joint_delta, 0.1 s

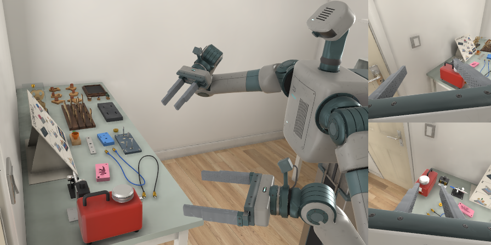R joints 61 42 -37 140 -118 83 40, 559 -95 391, 61 57 -55, 66 -75 -5, 55. L joints -7 42 40 138 -104 60 -3, 517 409 369, 90 -40 -16, -40 -92 4, 128. Torso joints 750. Base. Camera 628 1070 847, -9 -91 -41, -100 8 6

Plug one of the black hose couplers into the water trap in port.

R416535492439531396340476 B500500500
